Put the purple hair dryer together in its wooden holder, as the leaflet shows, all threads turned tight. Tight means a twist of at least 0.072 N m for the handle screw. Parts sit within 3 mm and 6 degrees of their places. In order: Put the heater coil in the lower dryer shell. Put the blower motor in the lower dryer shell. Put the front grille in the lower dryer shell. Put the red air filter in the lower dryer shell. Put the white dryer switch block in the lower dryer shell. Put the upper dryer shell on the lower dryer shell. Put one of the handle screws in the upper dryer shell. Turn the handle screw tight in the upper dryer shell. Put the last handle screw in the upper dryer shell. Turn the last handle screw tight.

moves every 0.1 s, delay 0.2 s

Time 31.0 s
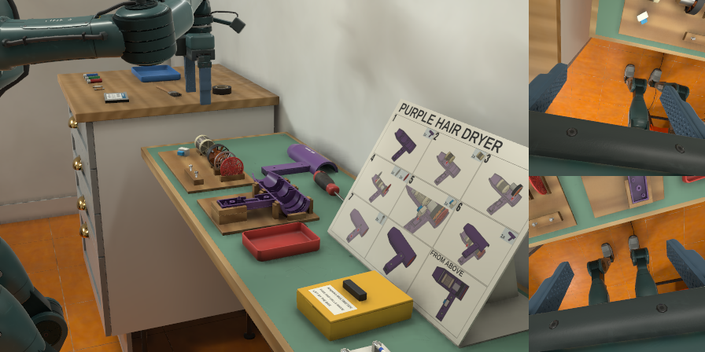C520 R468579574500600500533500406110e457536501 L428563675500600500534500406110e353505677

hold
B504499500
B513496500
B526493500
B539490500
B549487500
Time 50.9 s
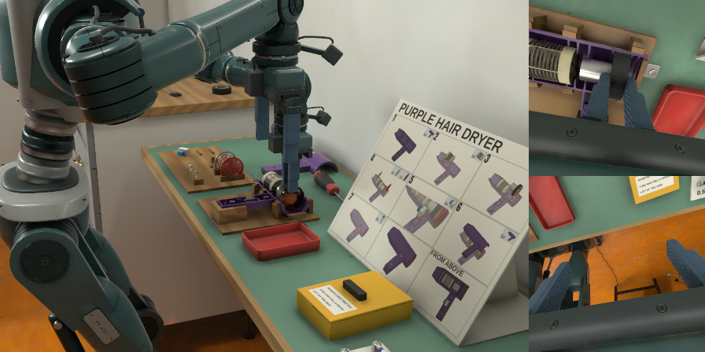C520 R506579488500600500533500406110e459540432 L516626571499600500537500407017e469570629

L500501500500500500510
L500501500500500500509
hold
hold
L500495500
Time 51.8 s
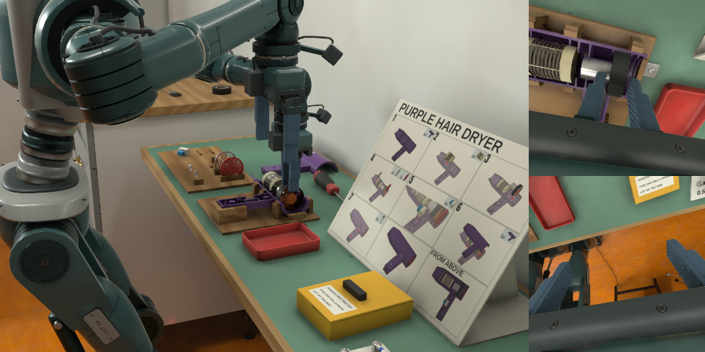C520 R506579488500600500533500406110e459540432 L515623571499600500537500407026e469568630

L478485537
L475489541
L474492543
L474495544500499500500
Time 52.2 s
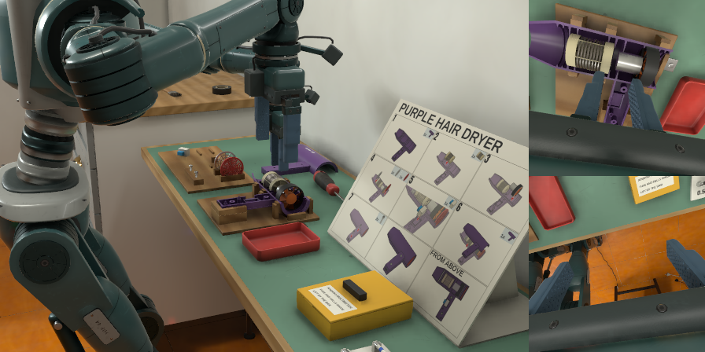C520 R506579488500600500533500406110e459540432 L509616582500600500538500407030e466566643

L474496545e471496541
L474497544e468495539
L474499543e466494536
L473501544501499501500
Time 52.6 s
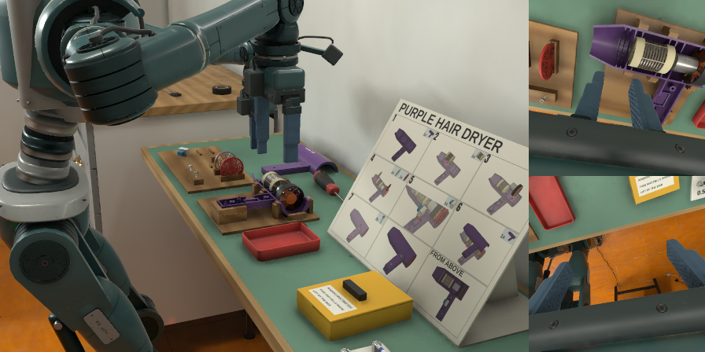C520 R506579488500600500533500406110e459540432 L497614601500600500539499408030e454566662

L474502543
L477503539
L480505533
L485506525
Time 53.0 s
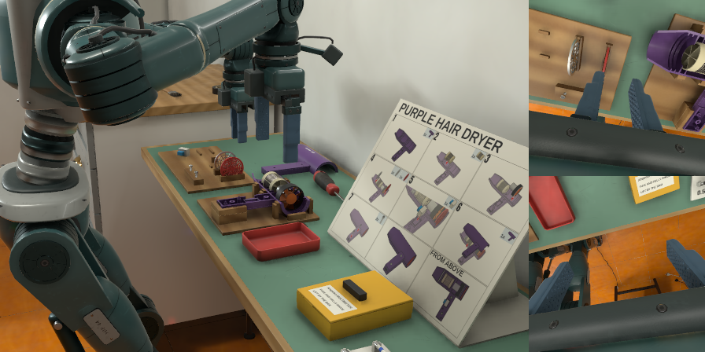C520 R506579488500600500533500406110e459540432 L485613620500600500540500408030e438564677

L491507515
L495506508
hold
hold
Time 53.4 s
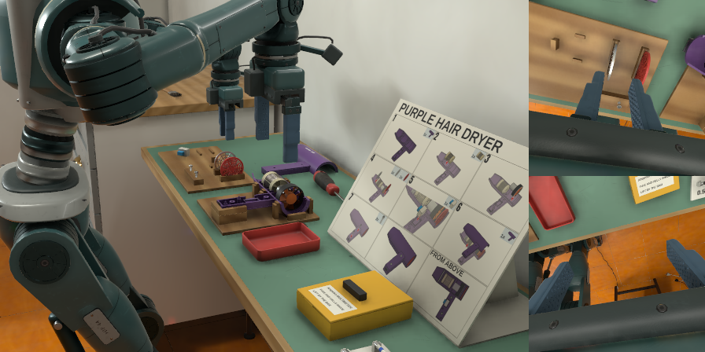C520 R506579488500600500533500406110e459540432 L478616631500600500540500408030e425563684

hold
L500507500
L499514501500501500500
L499518500500502500500
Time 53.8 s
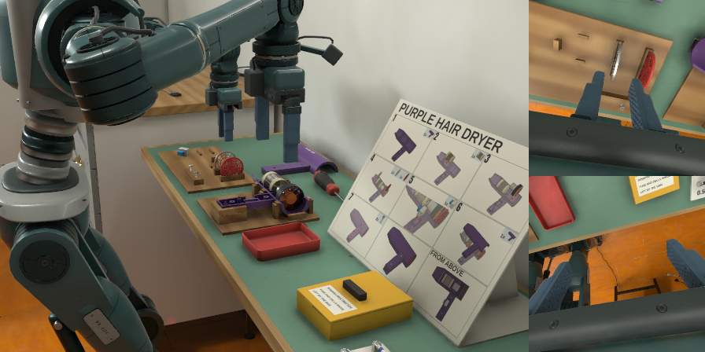C520 R506579488500600500533500406110e459540432 L478617632500600500540500408030e425563684

L499519500
L499515500
L500509500500500499470
L500505500
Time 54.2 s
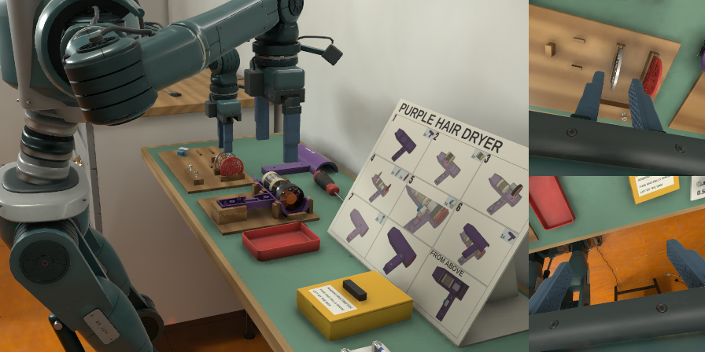C520 R506579488500600500533500406110e459540432 L478625632499600500538500407030e424566683

L500503500500500500500
hold
hold
hold
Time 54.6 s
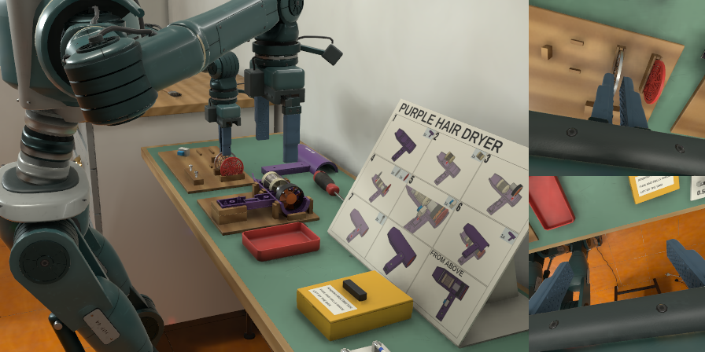C520 R506579488500600500533500406110e459540432 L478627632500600500538500407004e424566683

hold
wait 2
L500491500
L501481499
L505469494
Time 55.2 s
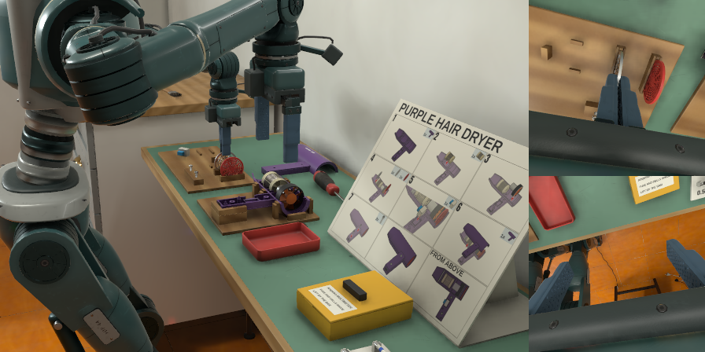C520 R506579488500600500533500406110e459540432 L478626632500600500538500407002e424566683

L510463487e520486496
L519466477
L526475468
L530486462
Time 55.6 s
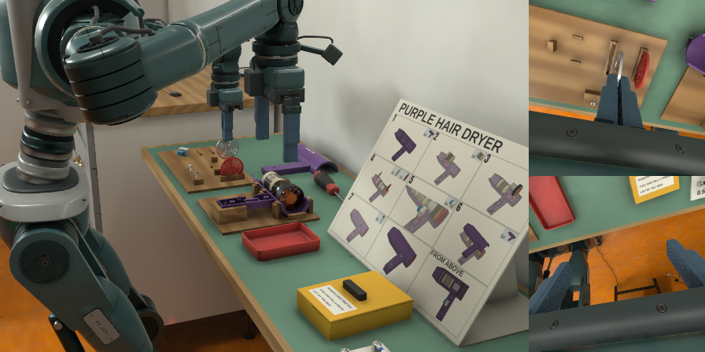C520 R506579488500600500533500406110e459540432 L481612628500600500538500407002e432561681

L532495460
L531506461
L529513464499500500500
L524519470
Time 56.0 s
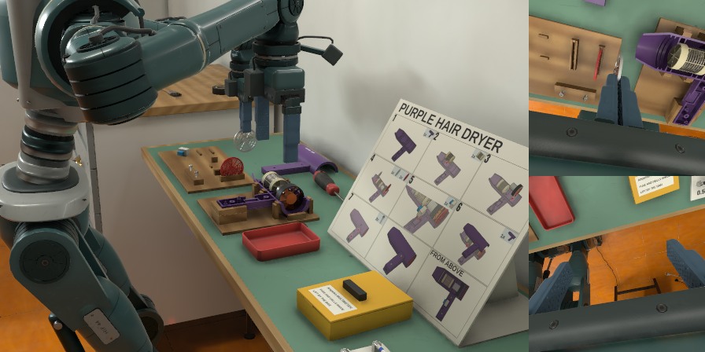C520 R506579488500600500533500406110e459540432 L494608611499600501538501407002e451563667

L518522479
L510519488
L503514495
L501507499
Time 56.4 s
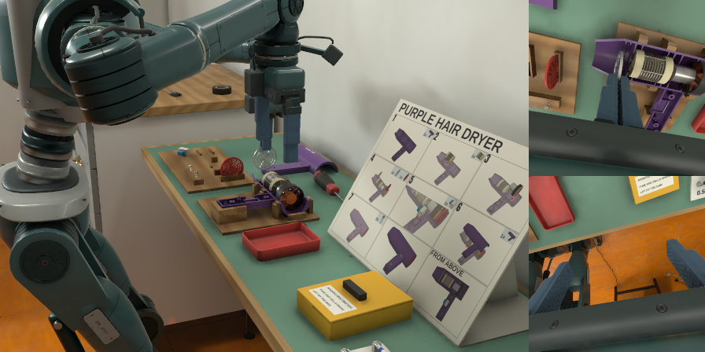C520 R506579488500600500533500406110e459540432 L503615601499600500538500407002e457566659

hold
hold
hold
L500504500
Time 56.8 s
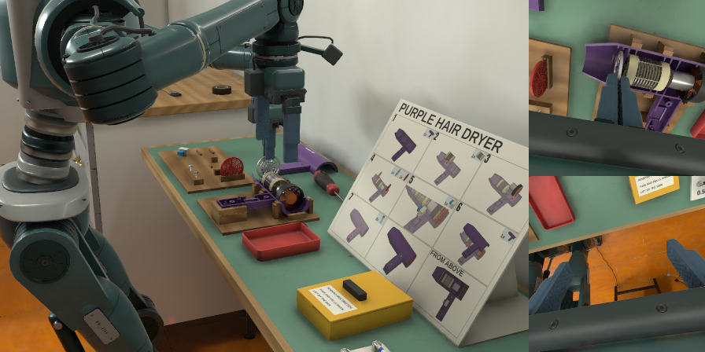C520 R506579488500600500533500406110e459540432 L504618599500600500538500407002e458568657

L500508500e500500500
L499510500
L500510501
L500510501
L500508500
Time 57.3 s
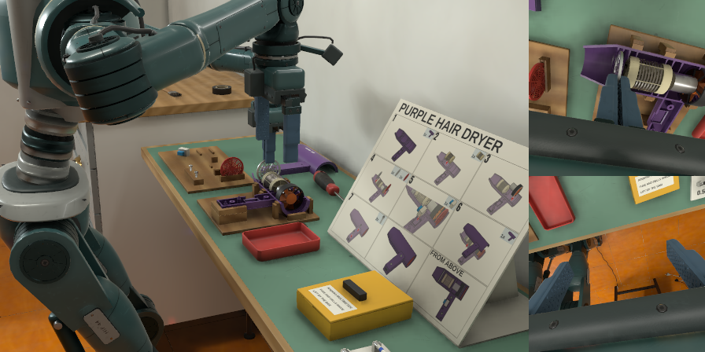C520 R506579488500600500533500406110e459540432 L504622599499600500538500407002e457569657

L500506500
L500505500
hold
hold
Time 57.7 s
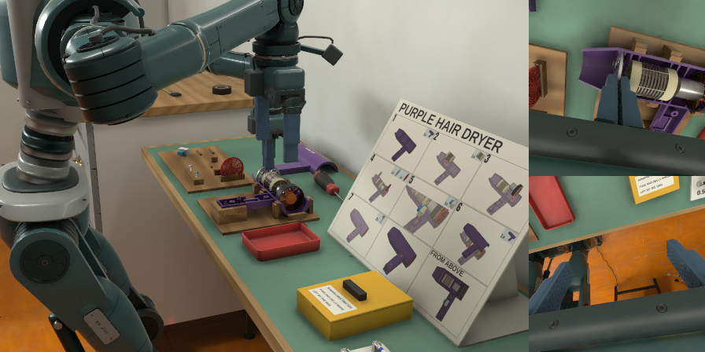C520 R506579488500600500533500406110e459540432 L504625600500600500538500407002e457570657

hold
hold
L500501500500500501510
L500501500500500501506
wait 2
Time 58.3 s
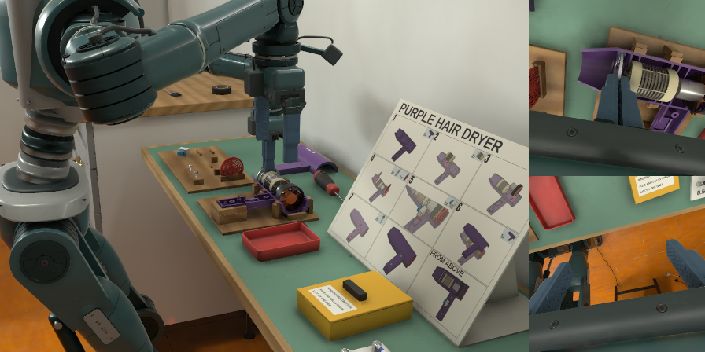C520 R506579488500600500533500406110e459540432 L504625600499600500538500407008e457570657

L499495500
L499486501
L493478508
L483475518
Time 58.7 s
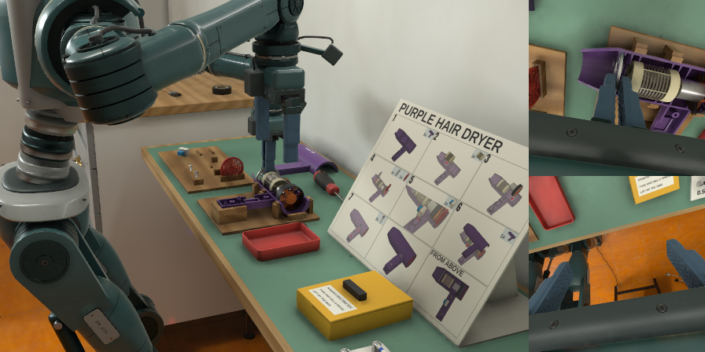C520 R506579488500600500533500406110e459540432 L504625599499600500538500407006e457570657

L473478526500501500524
L466486532
L466495532501500500500e468492532
L470502529501500500500
